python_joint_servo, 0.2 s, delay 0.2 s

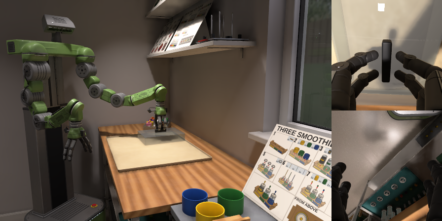R joints 6 -25 48 93 113 156 17, 400 -229 37, 0 0 -100, 0 100 0, 126, tips 18 -74 147, 18 74 147, -18 74 147, -18 -74 147. L joints 12 29 27 53 126 141 70, 611 314 86, 0 0 -100, -73 68 0, 27, tips 18 22 147, 18 -21 147, -18 -21 146, -18 22 146. Torso joints 656. Base. Camera 1421 -1184 480, -45 88 -16, 89 45 -1
right.servo_j([0.100, -0.428, 0.829, 1.623, 1.967, 2.730, 0.296])
right.gripper.move(0.126)
right.move_thumb(0.018, -0.074, 0.147)
right.move_index(0.018, 0.074, 0.147)
right.move_middle(-0.018, 0.074, 0.147)
right.move_ring(-0.018, -0.074, 0.147)
left.servo_j([0.216, 0.513, 0.474, 0.919, 2.191, 2.458, 1.223])
left.gripper.move(0.027)
left.move_thumb(0.018, 0.022, 0.147)
left.move_index(0.018, -0.021, 0.147)
left.move_middle(-0.018, -0.021, 0.146)
left.move_ring(-0.018, 0.022, 0.146)
torso.move(0.656)
base.move(0.000, 0.000, 0.000)

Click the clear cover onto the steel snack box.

left.servo_j([0.215, 0.514, 0.440, 0.932, 2.224, 2.411, 1.259])
left.move_thumb(0.018, 0.021, 0.146)
left.move_index(0.018, -0.022, 0.147)
left.move_middle(-0.018, -0.022, 0.146)
